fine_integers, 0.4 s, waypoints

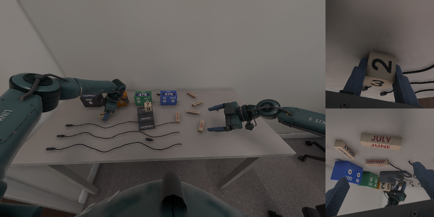R 495 -206 88, 34 70 -63, -94 18 -30, 103. L 542 376 22, -25 52 -82, -90 -43 1, 38. Base. Camera 113 5 477, 75 5 -66, 7 -100 0
49537,-20645,8773,-15712,16582,3865,10275,54249,37555,2233,-23039,14601,7314,3786,0,0,0

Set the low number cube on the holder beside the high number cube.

49042,-23868,5396,-13091,18619,6794,10274,54258,37564,2235,-23028,14600,7312,2631,-7,-3,1
